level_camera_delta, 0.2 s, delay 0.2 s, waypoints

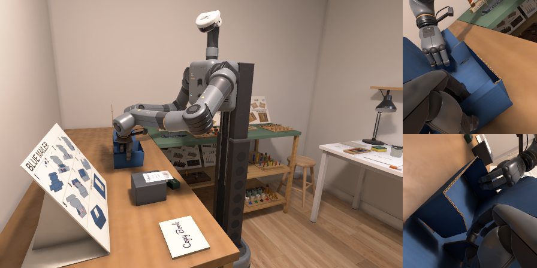R -448 407 1225, -40 90 -15, 29 -3 -96, 0, tips 17 37 107, 24 50 108, 6 45 64, -14 43 56. L -340 400 1031, 0 100 0, 35 0 -94, 7, tips 16 -37 123, 25 -61 124, 6 -60 122, -14 -43 56. Base. Camera 452, 1 25 97, 100 -4 0

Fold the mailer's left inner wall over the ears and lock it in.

R500503500501500499500t504518489i499486490m500500500r500500500 L500518499500500500493t503485495i500506498m500503499r500501501 B500500500
